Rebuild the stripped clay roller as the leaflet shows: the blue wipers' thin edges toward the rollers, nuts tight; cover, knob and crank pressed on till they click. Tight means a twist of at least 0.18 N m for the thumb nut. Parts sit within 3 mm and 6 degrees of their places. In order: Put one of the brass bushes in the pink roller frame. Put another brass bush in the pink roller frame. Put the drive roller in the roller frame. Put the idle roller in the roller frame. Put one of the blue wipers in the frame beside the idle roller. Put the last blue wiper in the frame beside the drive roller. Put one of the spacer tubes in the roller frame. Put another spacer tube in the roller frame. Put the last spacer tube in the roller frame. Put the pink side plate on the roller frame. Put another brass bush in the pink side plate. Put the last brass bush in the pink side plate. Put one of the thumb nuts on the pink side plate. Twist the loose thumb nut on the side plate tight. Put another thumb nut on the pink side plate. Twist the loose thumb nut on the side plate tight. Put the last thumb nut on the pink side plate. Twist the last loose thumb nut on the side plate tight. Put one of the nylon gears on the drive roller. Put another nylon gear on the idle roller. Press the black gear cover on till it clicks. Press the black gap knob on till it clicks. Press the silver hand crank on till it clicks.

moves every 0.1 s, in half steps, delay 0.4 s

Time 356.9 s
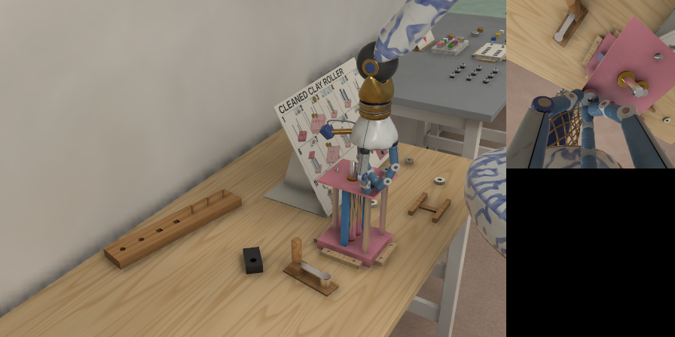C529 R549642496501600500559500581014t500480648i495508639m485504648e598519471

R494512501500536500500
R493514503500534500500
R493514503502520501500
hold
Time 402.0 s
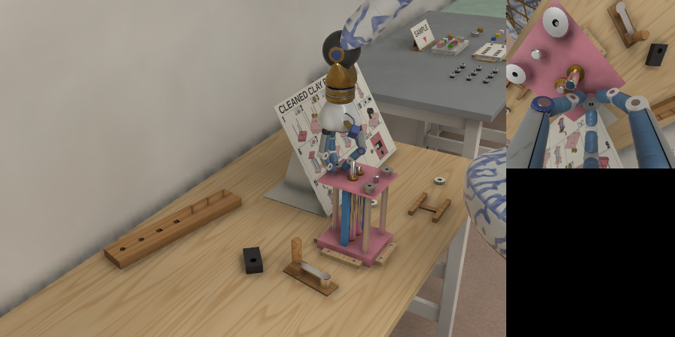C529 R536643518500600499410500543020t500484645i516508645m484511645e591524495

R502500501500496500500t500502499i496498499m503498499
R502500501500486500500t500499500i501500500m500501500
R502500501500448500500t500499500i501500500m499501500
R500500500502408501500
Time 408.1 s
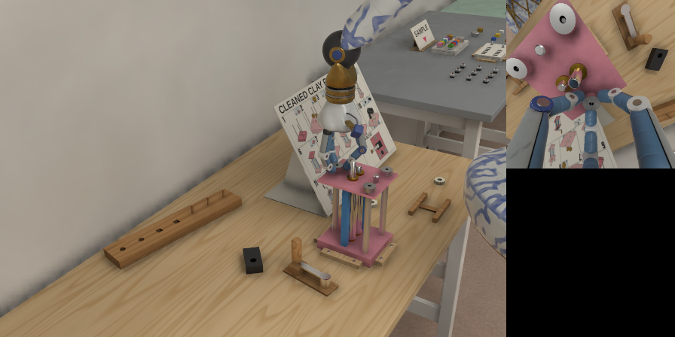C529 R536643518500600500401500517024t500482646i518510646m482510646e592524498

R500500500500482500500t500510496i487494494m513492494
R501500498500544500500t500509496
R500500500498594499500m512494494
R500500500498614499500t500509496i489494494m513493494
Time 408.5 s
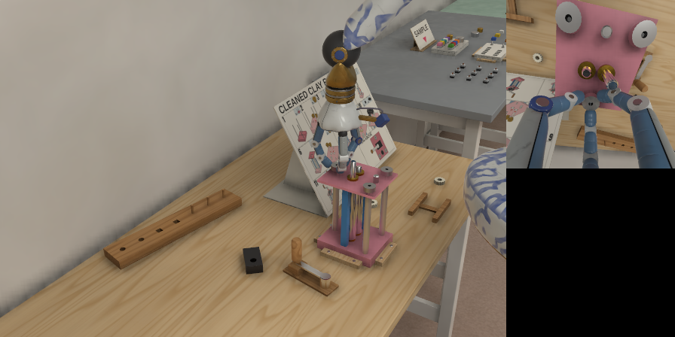C529 R536643518500600500421500438024t500481646i517509645m481511646e594525503

R501500498500616500500i487493493m513492493
R501500498500616500500
R500500500498608499500t500507497i490495495m509493495
R500500500500566500500t500502499i496498499m503498499
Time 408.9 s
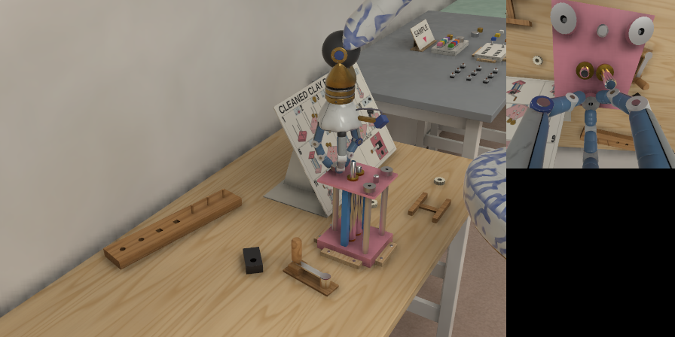C529 R536643518500600500409500459020t500483645i516508645m483510645e593525502

R502500501500512500500t500499500i501500500m499500500
R503500499500452500500e501500506
R500500500500408500500
R500500500502390501500
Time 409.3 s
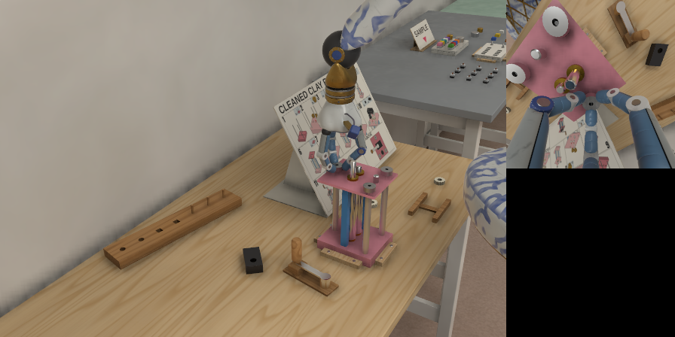C529 R536643518500600499409500542020t500483645i516508645m484510645e591525496

R500500500502388501500
R500498500502386501500i499500500m502500500
R500498500500394500500t500497501i499501501m499502501
R500500500500432500500t500499501m501499500
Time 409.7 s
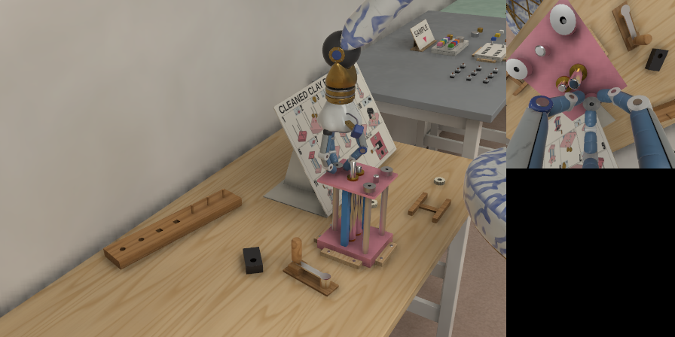C529 R536643518500600500401500517024t500482645i518509645m482510646e592524497

R500500500500482500500t500505498i493497497m508496496
R500500500500544500500t500511496i487493493m514492493
R500500500498594499500
R500500500498612499500t500507497i490496495m510493495
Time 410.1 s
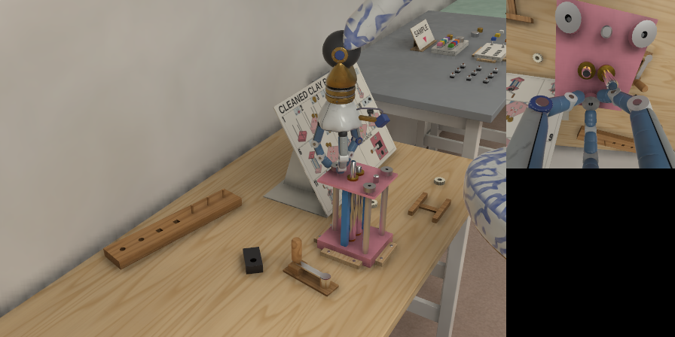C529 R536643518500600500421500438024t500481645i517509645m481511646e594525503

R500500500500616500500t500507497i488496495m511492495
R500500500500616500500t500508496i486495493m513491493
R500500500500608500500t500507497i489496495m510493495
R500500500500566500500t500502499i496499498m503498498
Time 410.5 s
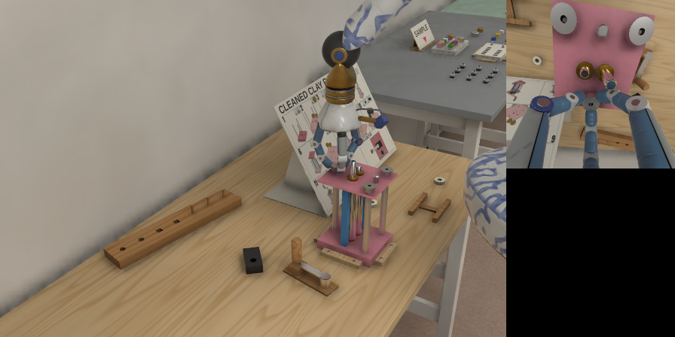C529 R536644518500600500409500459020t500483645i516508645m483511645e593525502

R502500501500512500500t500499500i501500500m499500500e497502491
R502500501500454500500m499500500
R500500500500408500500
R500498500500388500500
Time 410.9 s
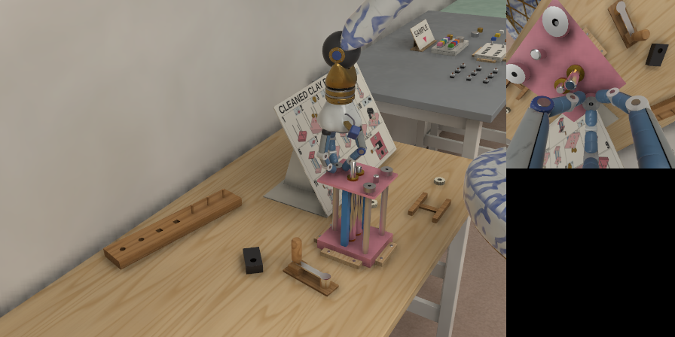C529 R536643518500600500409500542020t500483645i516507645m484511645e591524496

R500498500502386501500
R500498500502388501500
R500500500500394500500t500497501i499502501m498501501
R500500500500432500500t500500501i498501500m501499500
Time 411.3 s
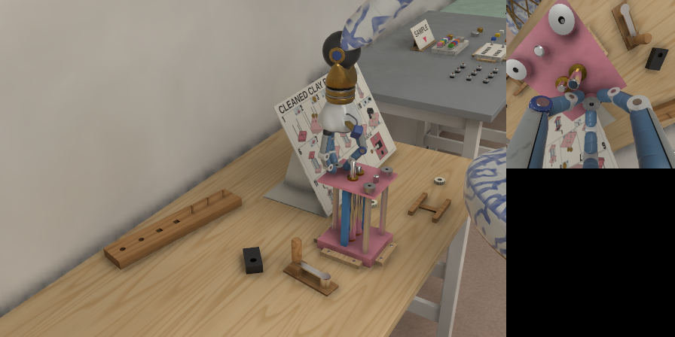C529 R536643518500600500402500518024t500482645i518508645m482511645e592525497

R500500500500482500500t500505498i492497497m508495497
R500500500500544500500t500511495i486493493m514492493
R500500500498594499500i488494494m513493494
R500500500498612499500i488494494m512492494
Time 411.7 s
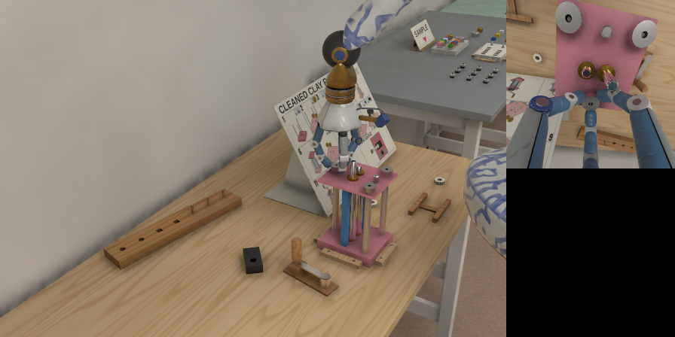C529 R536643518500600500421500438024t500481646i518508645m481511646e594525503

R500500500500616500500t500510496i487493493m513491493
R500500500500616500500e488498464
R502500501500610500500i486494493
R502500501500568500500m512490493
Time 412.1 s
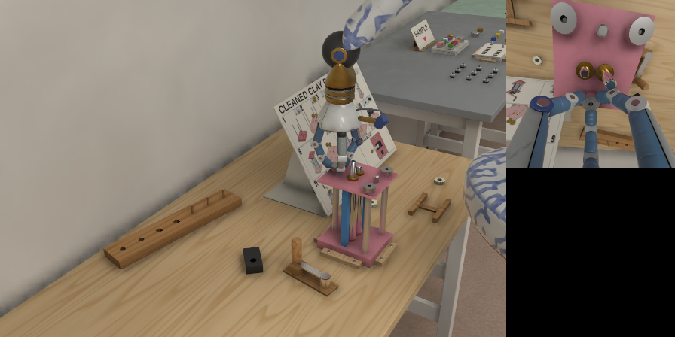C529 R536644518500600500409500459020t500483645i515508645m483511645e594525502

hold
hold
hold
Rt500505498i493497497m506495497
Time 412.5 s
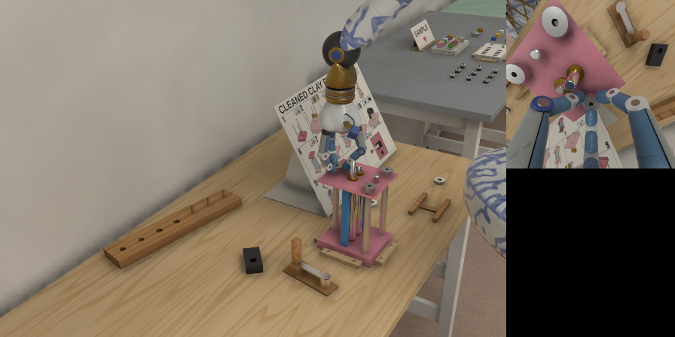C529 R536643518500600500410500543020t500483645i516508645m484511645e591524495

R502500501500488500500t500500499i500499500m501500500
R502500501500448500500t500499500i501500500m499501500
R502500501500406500500t500499500
R500500500500388500500
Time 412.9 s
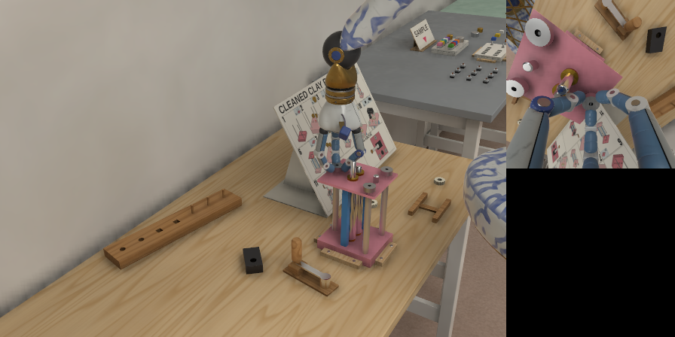C529 R536643518499600500415500552020t500483645i515508645m484510645e591524494

R500498500502388501500
R500498500502388501500
R500500500500394500500t500500501i501502501m500500501
R500500500500432500500t500501500i497499500m502498500
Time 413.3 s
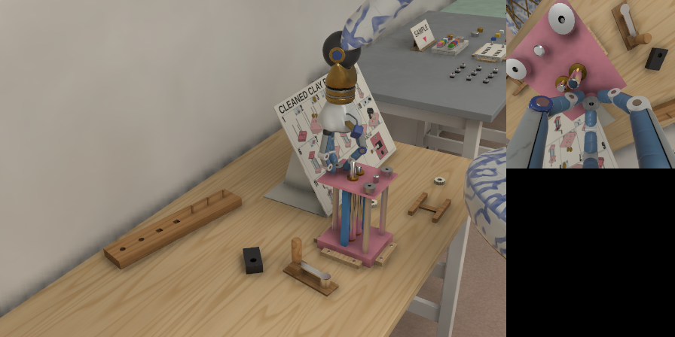C529 R536644518500600500401500517024t500482645i517510646m482511645e592524497

R500500500500482500500t500506497i491496496m508495496
R501500498500544500500t500512495i485491492m515491493
R500500500500592500500t500510496i488493494m513493494
R500498500498612499500i488494494m512492494e488498464
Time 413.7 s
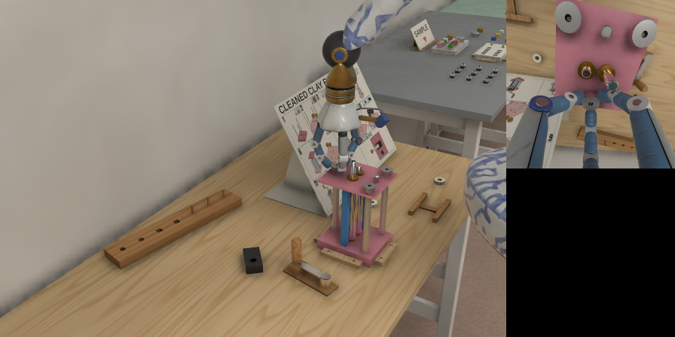C529 R536644518500600500421500438024t500481646i517509646m482511646e594525504

R501500498498618499500t500510495i486493493m513491493
R501500498500618500500
R500500500500608500500t500507497i489495495m510493495
R502500501500564500500t500502499i496498498m503498498
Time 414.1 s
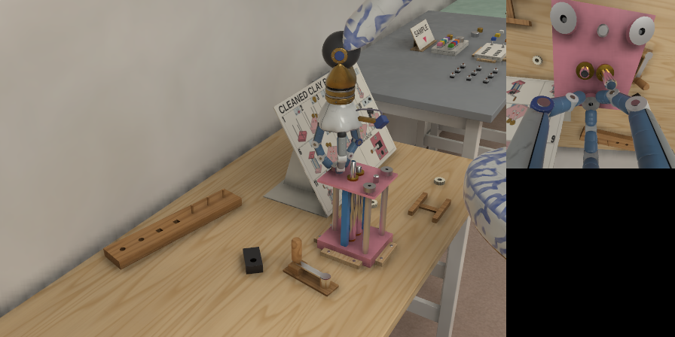C529 R536644518500600500405500469020t500483645i515508645m484511645e593525500

R502500501500512500500t500499500i501500500m499500500
R502500501500454500500t500498500m499501500
R500500500500408500500m499500500
R500498500500390500500i500499500
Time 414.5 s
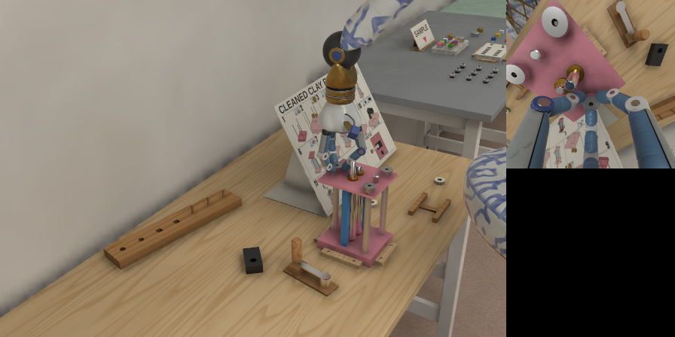C529 R536644518500600500409500542020t500483645i515508645m484511645e591525495

R500498500502386501500i500499499
R500498500502386501500
R500500500500394500500t500500501i501501501m498500501
R500500500500434500500t500501500i498500500m502498500
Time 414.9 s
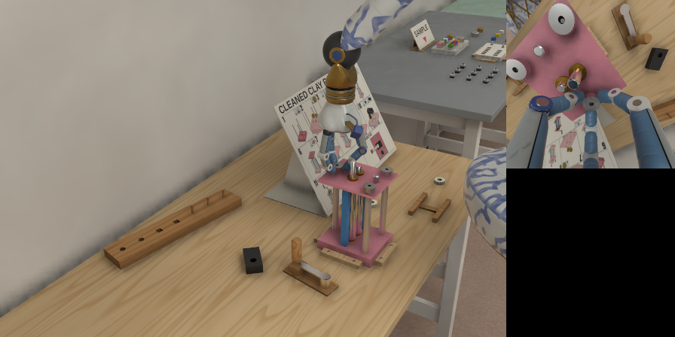C529 R536644518500600500400500507024t500481645i517509646m482511646e593525499

R500500500500482500500t500506498i491496497m508495497
R500500500500544500500t500511495i485492492m515491492
R500500500500592500500t500509496i488493494m513493494
R500500500500612500500t500507497i490495495m510493495
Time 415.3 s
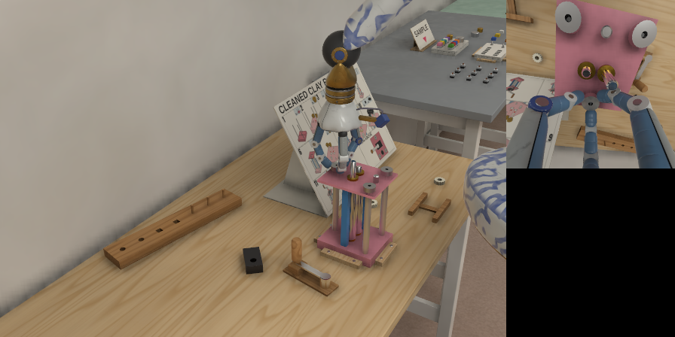C529 R536643518500600500422500438025t500481646i517509645m481511646e594525503

R501500498498618499500t500508497i488495495m510492495
R501500498498618499500t500509496i486494494m511491494e488500464
R502500501500606500500t500507497i489495495m509492495
R502500501500566500500t500502499i496498498m503497498
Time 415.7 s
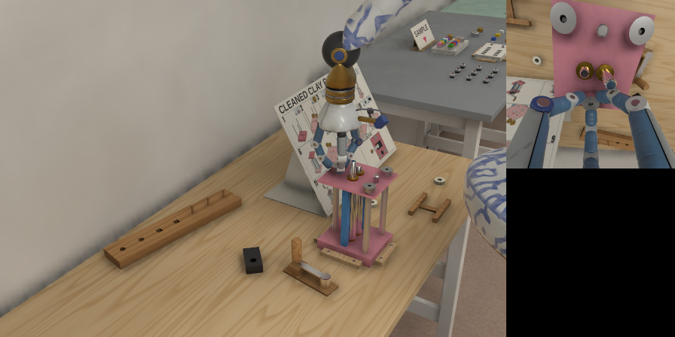C529 R536644518500600500409500459020t500483645i516508645m484511645e594525502

R502500501500514500500t500499500i501500500m499500500
R502500501500452500500t500498500m499501500
R502500501500408500500t500499500
R500500500502390501500
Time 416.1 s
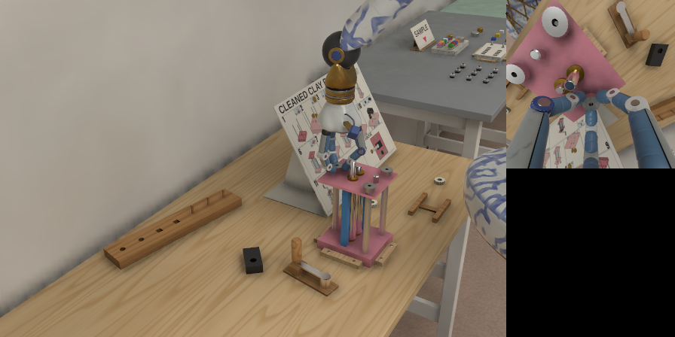C529 R536643518500600500412500548020t500483645i516508646m484511645e591525494

R500498500502386501500
R500498500500386500500i499499499
R500500500500394500500t500500501i498500501m498500501
R500500500500432500500t500501500i497499499m502497499
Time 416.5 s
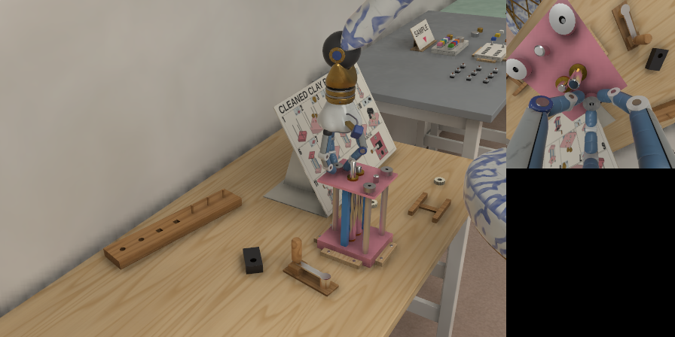C529 R536644518500600500402500517024t500481645i518509646m482512646e592525497

R500500500500482500500t500506498i491496496m508494496
R500500500500544500500t500510496i487493493m513492494
R500500500500594500500t500507497i491495496m510495496
R500500500500614500500i490496496m509494496
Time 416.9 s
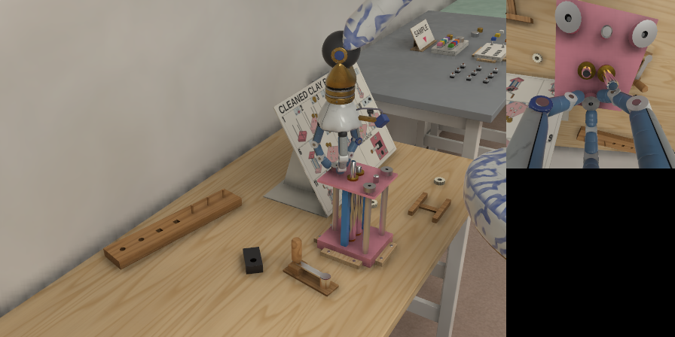C529 R536644518500600500422500438024t500481646i517509646m482512646e594525504

R500500500498616499500t500507496i488495494m511492494e487498465
R500500500498616499500t500509496i486495493m512491494
R500500500500608500500i485494492m513490493
R502500501500566500500
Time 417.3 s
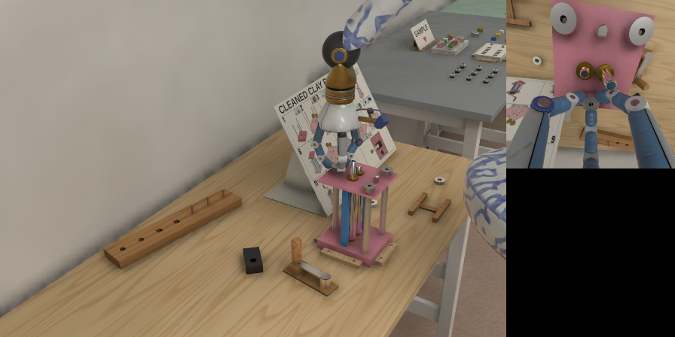C529 R536644518500600500409500459021t500483646i516507645m483511645e594525502

R502500501500524500500
Ri485495492m512491493
hold
Rt500507497i488497495m509493496
